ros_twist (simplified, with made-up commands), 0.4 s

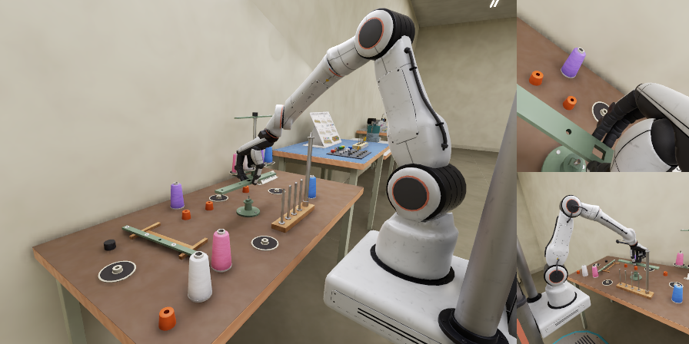R 678 -115 144, 0 0 -100, 100 9 0, 29, tips 21 40 176, 33 91 178, 9 91 178, -14 61 79, -31 59 72. Base. Camera -11 640 458, 62 -73 -27, -76 -65 3

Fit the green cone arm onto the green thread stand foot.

twist: {linear: {x: -0.001, y: -0.001, z: -0.019}, angular: {x: 0.00, y: 0.00, z: 0.04}}
gripper: {position: 0.015}
thumb: {thumb_x: 0.000, thumb_y: 0.000, thumb_z: 0.000}
index: {index_x: 0.000, index_y: 0.000, index_z: 0.000}
middle: {middle_x: 0.000, middle_y: 0.000, middle_z: 0.000}
ring: {ring_x: 0.000, ring_y: 0.000, ring_z: 0.000}
little: {little_x: 0.000, little_y: 0.000, little_z: 0.000}
cmd_vel: {linear: {x: 0.000, y: 0.000}, angular: {z: 0.000}}
